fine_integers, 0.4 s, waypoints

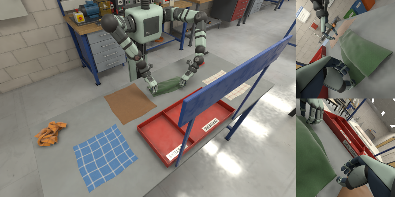R 467 -234 53, 0 4 -100, 100 9 0, 18, tips 13 24 104, 18 54 106, 3 54 105, -10 55 102. L 520 14 19, 0 -1 -100, -2 100 -1, 26, tips 13 -20 104, 17 -59 105, 4 -59 105, -10 -59 102. Base. Camera 1077 -709 770, -57 40 -72, 59 81 -1
46713,-23408,5304,-20952,-22971,-456,1763,1254,2409,10427,1787,5431,10557,350,5434,10498,-1044,5496,10228,52045,1398,1872,279,-31398,129,2596,1262,-2021,10413,1743,-5881,10515,357,-5873,10504,-1038,-5895,10226,0,0,0

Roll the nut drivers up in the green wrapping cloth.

46877,-23709,5106,-22133,-21823,-478,1783,1264,2349,10437,1788,5386,10491,346,5488,10470,-1045,5511,10200,52071,1390,1808,275,-31402,131,2619,1276,-2054,10434,1740,-5888,10513,355,-5866,10507,-1040,-5889,10230,2,1,0
